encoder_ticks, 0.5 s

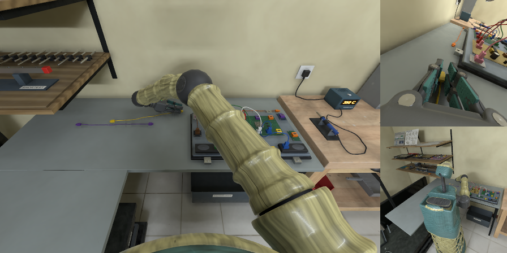R joints 98 -8 30 48 -86 -101 -46, 944 -126 890, 1 -91 -42, -100 -1 0, 15. Torso joints 632. Base. Head -12 42. Camera 132 -18 1487, 72 -16 -67, -21 -98 0
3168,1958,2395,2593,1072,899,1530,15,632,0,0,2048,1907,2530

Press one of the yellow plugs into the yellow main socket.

3275,2040,2436,2695,1101,941,1507,0,631,0,0,2048,1907,2530
